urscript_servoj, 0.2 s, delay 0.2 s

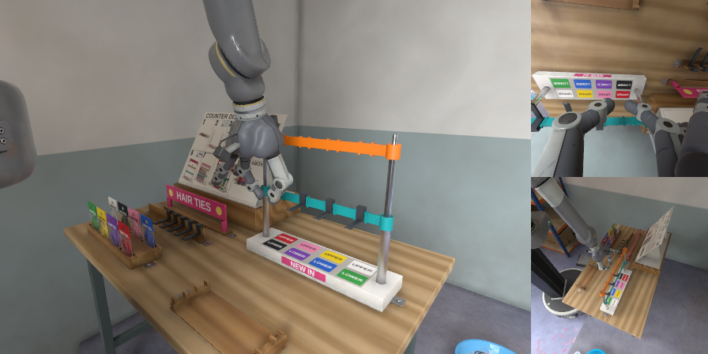R joints 29 35 8 124 -17 5 -73, 547 -180 181, 30 -6 -95, 44 90 8, 15, tips 0 -20 176, 30 124 157, 0 18 178, -30 119 162. Torso joints 868. Base. Camera -41 -343 375, 93 26 -25, 26 -96 -1
servoj([0.5104, 0.6065, 0.1425, 2.1588, -0.2893, 0.0852, -1.2655])
rq_move(229)
set_thumb([0.000, -0.020, 0.176])
set_index([0.030, 0.124, 0.157])
set_middle([0.000, 0.018, 0.178])
set_ring([-0.030, 0.119, 0.162])
set_torso([0.868])
set_base([0.000, 0.000, 0.0000])

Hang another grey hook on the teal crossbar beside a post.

servoj([0.1367, 0.6284, -0.0212, 2.1700, -0.1901, 0.0371, -1.0841])
set_index([0.030, 0.124, 0.156])
set_middle([0.000, 0.019, 0.178])
set_ring([-0.030, 0.125, 0.157])
set_base([0.000, 0.000, -0.0003])
